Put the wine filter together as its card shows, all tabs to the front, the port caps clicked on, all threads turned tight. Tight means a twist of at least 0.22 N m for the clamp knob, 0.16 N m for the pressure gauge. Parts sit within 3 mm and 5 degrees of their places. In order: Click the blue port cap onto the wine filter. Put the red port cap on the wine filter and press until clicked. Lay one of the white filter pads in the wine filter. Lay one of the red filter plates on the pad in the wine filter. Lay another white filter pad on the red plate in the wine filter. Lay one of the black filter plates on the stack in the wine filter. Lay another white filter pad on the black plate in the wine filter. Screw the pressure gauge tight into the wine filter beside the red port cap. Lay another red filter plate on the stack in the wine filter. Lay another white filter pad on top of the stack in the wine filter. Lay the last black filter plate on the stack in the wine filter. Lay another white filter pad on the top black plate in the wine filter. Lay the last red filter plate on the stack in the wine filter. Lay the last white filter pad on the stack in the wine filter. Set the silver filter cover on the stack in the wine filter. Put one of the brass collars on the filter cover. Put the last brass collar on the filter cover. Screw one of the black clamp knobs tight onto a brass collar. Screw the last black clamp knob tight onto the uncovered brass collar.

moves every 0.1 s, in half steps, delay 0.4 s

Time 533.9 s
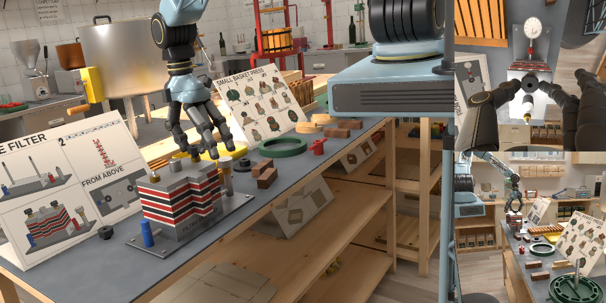C518 R470569496500600500576500435033t500470676i530595677m500526678r470595676e530433422

R502500502500404500500i500513490r500514489
R500500500500402500500i500509493r500511492
R500498500500400500500r500507494e504466552
R500498502500402500500i500505496
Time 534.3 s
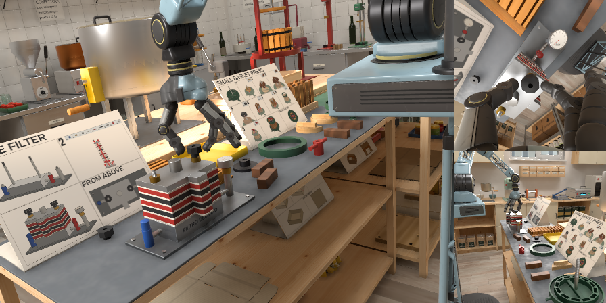C518 R471569496500600500600500500044t500465676i530612667m500532678r470611668e531425430

R500498502500400500500r500500499
R500500502498398500500i500502498r500505496e502472555
R500500502498398500500r500505496
R500500500500398500500
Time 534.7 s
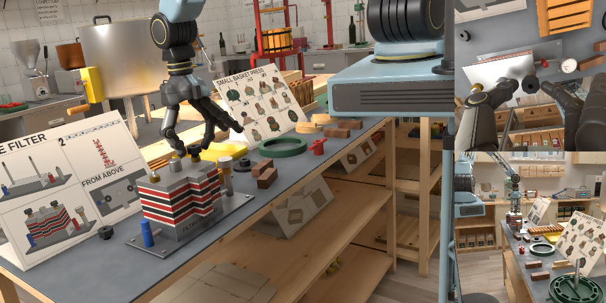C518 R471569497500600501576500565044t500465676i530622659m500532678r470623658e531418441

R500498500500396500500
R500498500498394500500
R500498502498394500500e502480553
R500498500498392500500
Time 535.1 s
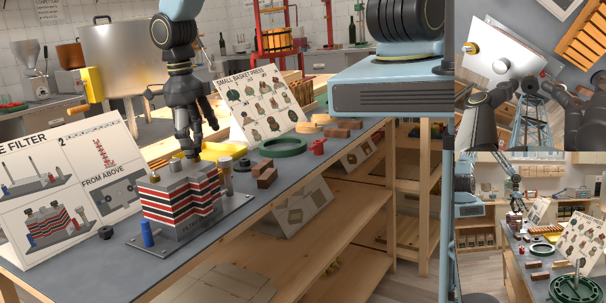C518 R470570497500600500514500599044t500465676i530625657m500532678r470623658e532413452

R500500498500392502500
R500500500500392502500
R500500500500392500500
R500500500498390498500e501492547
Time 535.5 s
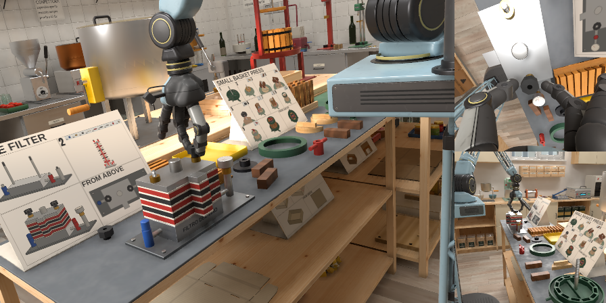C518 R470569497500600500442500581044t500465676i530625657m500532678r470624657e532408463

R500498500498388500500
R502498500498388500500
R502498500500388500500
R500500500500388500500
